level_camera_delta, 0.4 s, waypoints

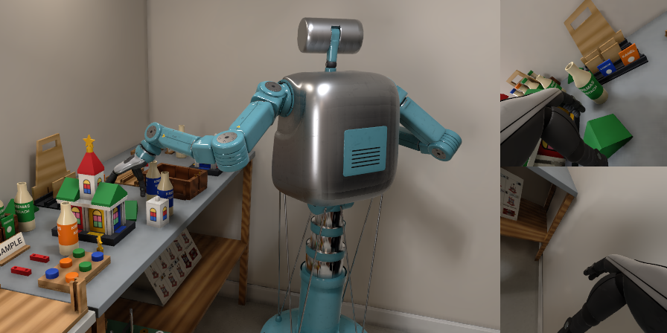R 495 664 2029, 4 100 -8, -49 9 87, 96, tips 15 -12 123, 21 106 124, 4 106 125. L -370 589 1479, 0 100 0, 99 0 16, 82, tips 15 2 125, 21 -95 126, 4 -95 126. Base. Camera 664, 1 31 95, 100 -4 0

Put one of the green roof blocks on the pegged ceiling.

R500500500 L501520499500500500493t500497500i500504500m500504500 B500500500
